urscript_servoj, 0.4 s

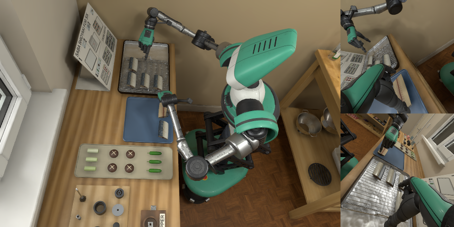R joints 59 54 -16 77 92 -104 -64, 528 -384 116, 0 -1 -100, 25 97 -1, 71, tips 15 -12 123, 16 103 125, 6 44 75, -10 40 66, -22 39 60. L joints 83 33 -76 111 86 -63 -15, 416 -55 51, -1 0 -100, -3 100 0, 71, tips 15 13 123, 15 -104 124, 6 -43 74, -10 -40 66, -21 -39 60. Torso joints 184. Base. Camera 559 724 1191, -12 -53 -84, -99 3 12
servoj([1.0326, 0.9502, -0.2804, 1.3447, 1.6042, -1.8162, -1.1140]) # right
rq_move(67) # right
set_thumb([0.015, -0.012, 0.123]) # right
set_index([0.016, 0.103, 0.125]) # right
set_middle([0.006, 0.044, 0.075]) # right
set_ring([-0.010, 0.040, 0.066]) # right
set_little([-0.022, 0.039, 0.060]) # right
servoj([1.4499, 0.5768, -1.3202, 1.9355, 1.5076, -1.1014, -0.2636]) # left
rq_move(65) # left
set_thumb([0.015, 0.013, 0.123]) # left
set_index([0.015, -0.104, 0.124]) # left
set_middle([0.006, -0.043, 0.074]) # left
set_ring([-0.010, -0.040, 0.066]) # left
set_little([-0.021, -0.039, 0.060]) # left
set_torso([0.184])
set_base([0.000, 0.000, 0.0000])

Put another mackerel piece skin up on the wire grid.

rq_move(66) # right
set_index([0.016, 0.105, 0.124]) # right
set_middle([0.006, 0.044, 0.074]) # right
servoj([1.3945, 0.5829, -1.3529, 1.9267, 1.4555, -1.0545, -0.2872]) # left
rq_move(67) # left
set_thumb([0.015, 0.012, 0.123]) # left
set_index([0.016, -0.106, 0.124]) # left
set_little([-0.021, -0.040, 0.060]) # left
